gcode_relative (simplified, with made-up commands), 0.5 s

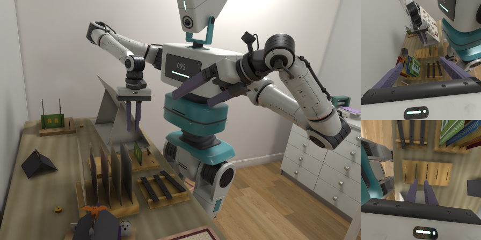R 307 -82 982, 3 6 -100, 93 -36 1, 22. L 323 258 1204, 9 -79 -61, -96 9 -26, 128. Base. Camera 830 729 1398, -65 -67 -36, -74 67 10

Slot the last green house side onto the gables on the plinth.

T1 G91 G1 X-15.5 Y16.8 Z-53.7 A0.1 B0.2 C3.5 S21.9
